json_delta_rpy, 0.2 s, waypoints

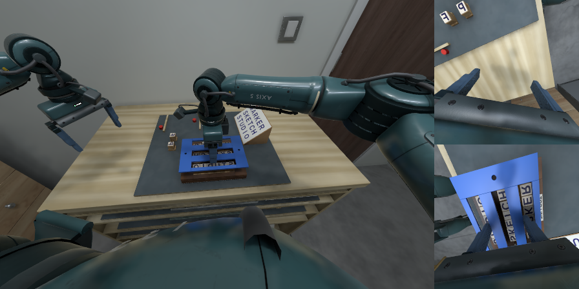R 410 99 88, 0 0 -100, 95 30 0, 67. L 349 431 147, 1 -1 -100, -95 30 -1, 110. Base. Head 12 46. Camera 108 18 434, 68 15 -72, 21 -98 0

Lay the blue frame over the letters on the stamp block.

{"right": {"position": {"x": 0.1, "y": -0.2, "z": -1.9}, "rotation": {"roll": 0.1, "pitch": 0.0, "yaw": -0.2}, "grip": 0.53}, "left": {"position": {"x": -0.1, "y": -0.2, "z": 0.1}}}
